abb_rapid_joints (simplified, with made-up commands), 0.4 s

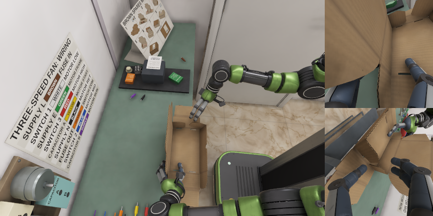R joints 6 -9 104 16 -86 -66, 484 -128 937, 45 73 -52, 24 47 85, 52, tips 0 -35 145, 12 34 146, -12 34 146. L joints 8 27 42 44 -100 -44, 597 95 907, 32 -86 -39, -87 -12 -47, 53, tips 0 68 144, 12 0 143, -12 -3 143. Torso joints 756. Base. Camera 559 306 1706, 9 -52 -85, -99 -12 -4
T_ROB_R: MoveAbsJ [6.3,-8.7,103.7,16.0,-85.8,-66.0], v10, fine, tool0;
T_ROB_R: g_MoveTo 52.3;
T_ROB_R: Set_thumb [0.0,-35.1,145.3];
T_ROB_R: Set_index [11.5,34.3,146.4];
T_ROB_R: Set_middle [-11.5,34.3,146.4];
T_ROB_L: MoveAbsJ [8.5,27.4,41.9,43.8,-100.4,-43.8], v10, fine, tool0;
T_ROB_L: g_MoveTo 52.6;
T_ROB_L: Set_thumb [0.0,68.1,143.8];
T_ROB_L: Set_index [11.5,-0.3,142.6];
T_ROB_L: Set_middle [-11.5,-2.8,143.2];
Set_torso [756.2];
Set_base [0.0,0.0,0.0];

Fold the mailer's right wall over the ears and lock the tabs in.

T_ROB_R: MoveAbsJ [13.6,-9.9,103.5,26.7,-92.7,-45.1], v150, fine, tool0;
T_ROB_R: g_MoveTo 52.5;
T_ROB_R: Set_thumb [0.0,-35.7,145.3];
T_ROB_R: Set_index [11.5,34.2,146.7];
T_ROB_R: Set_middle [-11.5,34.2,146.7];
T_ROB_L: MoveAbsJ [8.3,25.8,43.2,41.4,-97.3,-46.4], v30, fine, tool0;
T_ROB_L: g_MoveTo 69.9;
T_ROB_L: Set_thumb [0.0,87.6,135.8];
T_ROB_L: Set_index [11.5,4.6,139.6];
T_ROB_L: Set_middle [-11.5,-3.3,143.8];
Set_torso [754.8];
Set_base [0.1,0.0,0.0];
